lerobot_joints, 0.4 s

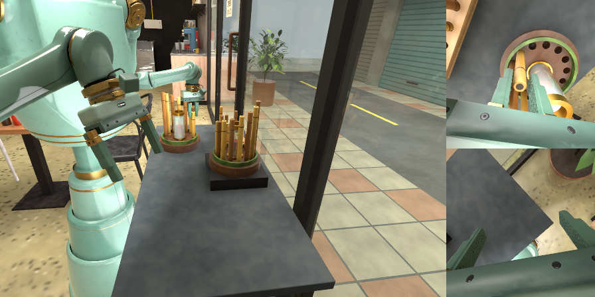R joints 32 42 -40 128 81 -126 98, 417 -216 333, 40 0 -91, 0 -100 0, 110. L joints -27 14 45 116 76 -128 -25, 142 503 175, 0 0 -100, -63 -77 0, 24. Torso joints 497. Base. Camera 721 -544 567, -33 84 -44, 93 38 3
{"right_j1.pos": 32.4, "right_j2.pos": 41.8, "right_j3.pos": -39.7, "right_j4.pos": 127.9, "right_j5.pos": 81.1, "right_j6.pos": -126.0, "right_j7.pos": 97.7, "right_grip.pos": 100, "left_j1.pos": -27.2, "left_j2.pos": 14.5, "left_j3.pos": 45.4, "left_j4.pos": 116.2, "left_j5.pos": 75.8, "left_j6.pos": -127.6, "left_j7.pos": -25.4, "left_grip.pos": 22, "t1.pos": 496.6, "forward.pos": 0.0, "left.pos": 0.0, "turn_left.pos": 0.0}

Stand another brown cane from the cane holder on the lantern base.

{"right_j1.pos": 32.3, "right_j2.pos": 41.8, "right_j3.pos": -39.7, "right_j4.pos": 127.8, "right_j5.pos": 81.0, "right_j6.pos": -126.0, "right_j7.pos": 97.6, "right_grip.pos": 100, "left_j1.pos": -30.2, "left_j2.pos": 21.2, "left_j3.pos": 47.1, "left_j4.pos": 122.6, "left_j5.pos": 91.3, "left_j6.pos": -138.2, "left_j7.pos": -8.9, "left_grip.pos": 28, "t1.pos": 496.8, "forward.pos": -0.2, "left.pos": -0.1, "turn_left.pos": 0.0}
